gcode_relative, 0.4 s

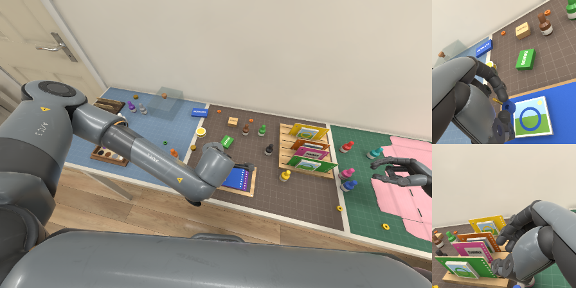R 376 -498 159, 24 81 -54, 97 -24 8, 21, tips 16 28 124, 25 66 124, 6 66 125, -13 40 67. L 396 20 109, 0 -1 -100, -98 -20 0, 4, tips 17 -31 108, 25 -58 109, 6 -44 66, -13 -42 58. Base. Head 4 56. Camera 121 5 640, 56 4 -83, 7 -100 0

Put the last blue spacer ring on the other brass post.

T1 G91 G1 X0.0 Y0.0 Z0.0 A0.0 B0.0 C0.0 S20.9
T2 G91 G1 X-13.4 Y49.4 Z-17.8 A0.0 B0.2 C7.3 S0.0
